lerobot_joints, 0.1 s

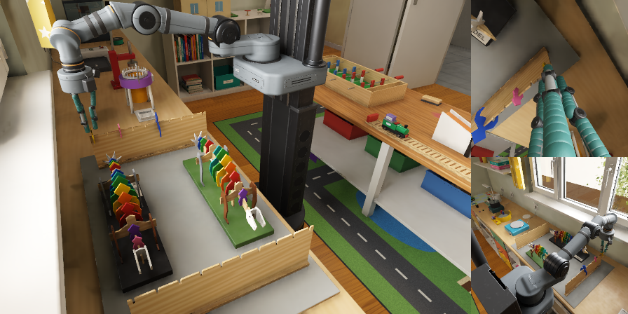R joints 15 -13 68 38 -25 86 -113, 733 -60 183, 2 0 -100, 100 -7 3, 20. Torso joints 797. Base. Camera 797 1036 710, -42 -71 -56, -86 51 0
{"j1.pos": 15.0, "j2.pos": -13.0, "j3.pos": 68.1, "j4.pos": 37.9, "j5.pos": -25.2, "j6.pos": 86.3, "j7.pos": -112.9, "grip.pos": 16, "t1.pos": 797.1, "forward.pos": 0.0, "left.pos": 0.0, "turn_left.pos": 0.0}

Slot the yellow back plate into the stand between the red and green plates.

{"j1.pos": 15.9, "j2.pos": -14.5, "j3.pos": 69.0, "j4.pos": 39.7, "j5.pos": -23.9, "j6.pos": 82.2, "j7.pos": -110.8, "grip.pos": 16, "t1.pos": 797.1, "forward.pos": 0.1, "left.pos": 0.1, "turn_left.pos": 0.0}
